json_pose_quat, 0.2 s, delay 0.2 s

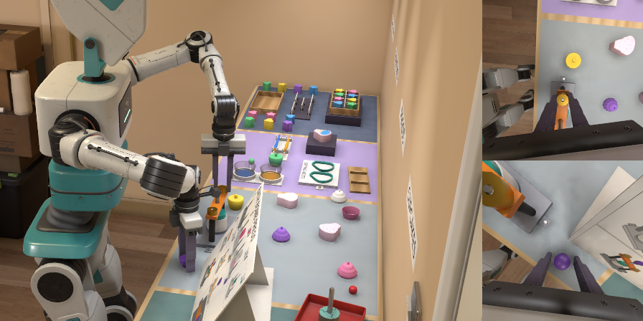R 325 -160 15, 0 0 -100, 36 -93 0, 56. L 411 87 121, 0 0 -100, 100 6 0, 27. Base. Camera 444 -1747 1049, 1 91 -42, 100 0 4
{"right": {"position": [0.325, -0.160, 0.015], "rotation": [0.000, -0.983, -0.183, -0.001], "gripper": 0.056}, "left": {"position": [0.411, 0.087, 0.121], "rotation": [0.000, -0.684, -0.729, 0.000], "gripper": 0.027}, "base": [0.000, 0.000, 0.000]}

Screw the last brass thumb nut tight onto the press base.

{"left": {"position": [0.413, 0.087, 0.119], "rotation": [0.000, -0.944, -0.331, 0.000], "gripper": 0.000}}
